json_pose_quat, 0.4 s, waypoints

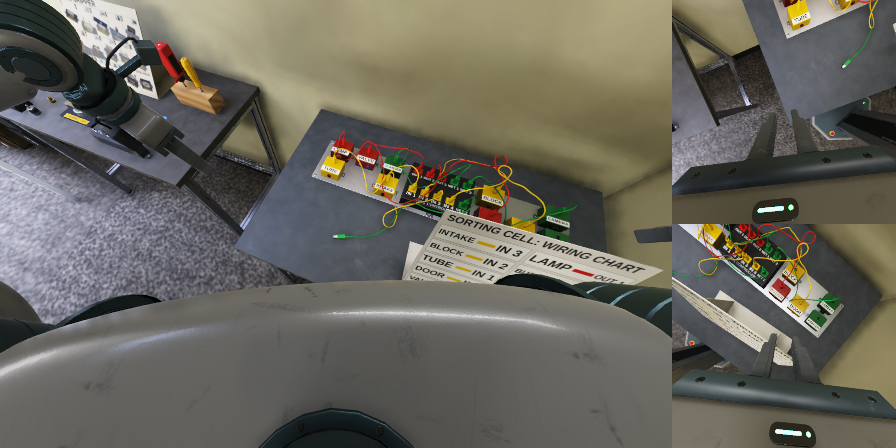R 228 -582 1147, 25 2 -97, 8 -100 0, 28. L 445 275 1126, 16 -13 -98, -62 -78 0, 28. Base. Head -3 66. Camera 112 -3 1519, 41 -2 -91, -5 -100 0
{"right": {"position": [0.228, -0.582, 1.147], "rotation": [0.003, -0.991, -0.041, -0.125], "gripper": 0.028}, "left": {"position": [0.445, 0.275, 1.126], "rotation": [0.033, 0.939, -0.329, 0.097], "gripper": 0.028}, "base": [0.000, 0.000, 0.000], "head": [-0.053, 1.148]}

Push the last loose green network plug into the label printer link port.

{"right": {"position": [0.227, -0.582, 1.147], "rotation": [0.004, -0.991, -0.041, -0.126]}, "left": {"rotation": [0.032, 0.939, -0.329, 0.096]}, "base": [0.000, 0.000, 0.098]}
